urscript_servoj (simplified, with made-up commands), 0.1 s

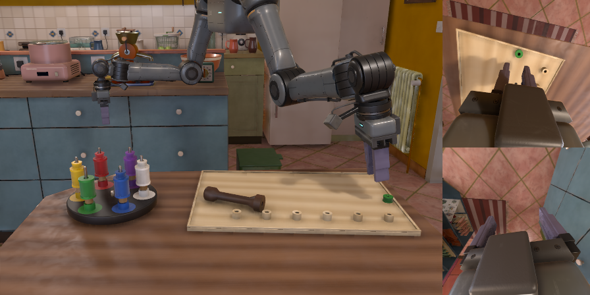R joints 11 0 2 89 0 -100 -2, 497 -261 838, 0 0 -100, 0 -100 0, 94. L joints -9 26 95 83 -14 -107 84, -42 782 935, -18 4 -98, 25 97 -1, 29. Torso joints 498. Base. Camera 484 1438 1247, -26 -91 -31, -96 28 -1
right: servoj([0.1942, 0.0053, 0.0334, 1.5509, -0.0031, -1.7452, -0.0309])
right: rq_move(0)
left: servoj([-0.1495, 0.4536, 1.6556, 1.4421, -0.2401, -1.8591, 1.4727])
left: rq_move(177)
set_torso([0.498])
set_base([0.000, 0.000, 0.0000])

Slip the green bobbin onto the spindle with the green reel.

right: servoj([0.1959, 0.0064, 0.0330, 1.5496, -0.0031, -1.7451, -0.0306])
left: servoj([-0.1863, 0.4628, 1.6809, 1.3628, -0.2338, -1.7824, 1.4560])
set_base([0.000, 0.000, -0.0004])
